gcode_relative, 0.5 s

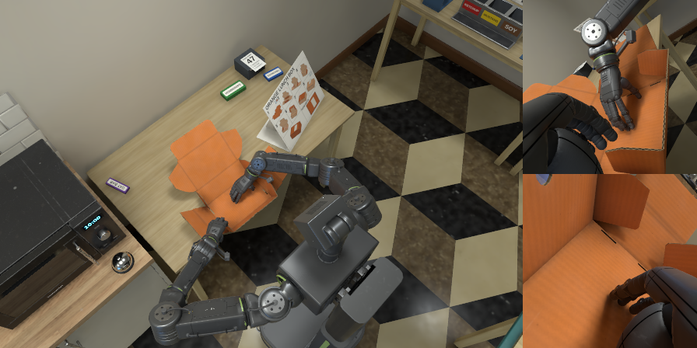R 542 -92 793, 1 2 -100, 11 99 2, 81, tips 13 -6 103, 18 89 104, 6 91 105, -11 90 102, -24 88 86. L 440 112 909, 13 -23 -96, -50 83 -27, 44, tips 13 -11 105, 18 -67 106, 3 -68 106, -11 -69 102, -23 -69 92. Base. Camera -106 399 2437, 36 -33 -87, -70 -71 -2

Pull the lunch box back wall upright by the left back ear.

T1 G91 G1 X0.1 Y-0.2 Z-0.1 A0.0 B0.0 C0.0 S68.7
T1 M100 (thumb) 1.0 0.6 -0.1
T1 M100 (middle) -2.4 -1.9 0.0
T2 G91 G1 X51.4 Y-18.9 Z4.5 A6.4 B0.2 C-12.9 S40.6
T2 M100 (thumb) 0.1 0.0 -0.6
T2 M100 (index) 0.1 0.4 -0.3
T2 M100 (middle) 0.0 1.7 0.1
T2 M100 (ring) 0.0 1.5 0.0
